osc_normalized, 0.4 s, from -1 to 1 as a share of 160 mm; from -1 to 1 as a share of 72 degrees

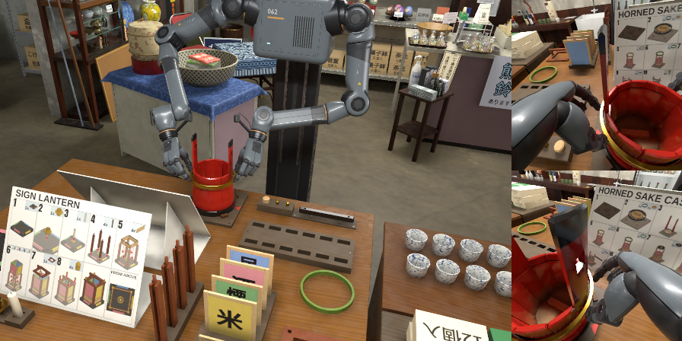R 486 -250 141, -14 49 -86, 99 12 -9, 28, tips 12 16 123, 26 77 124, 6 44 68, -13 42 60. L 432 -87 143, 15 -45 -88, -89 -45 8, 26, tips 13 -20 123, 27 -80 125, 6 -44 68, -13 -42 60. Base. Camera 1661 328 938, -82 -23 -51, -29 96 4

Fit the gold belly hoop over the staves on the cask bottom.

[0.003, 0.000, -0.038, 0.005, -0.004, 0.001, 0.74, 0.000, 0.000, 0.000, 0.000, 0.000, 0.000, 0.000, 0.000, 0.000, 0.000, 0.000, 0.000, 0.004, -0.001, -0.037, 0.000, 0.000, 0.000, 0.77, 0.000, 0.000, 0.000, 0.000, 0.000, 0.000, 0.000, 0.000, -0.006, 0.000, 0.000, 0.000, 0.000, 0.000, 0.000]
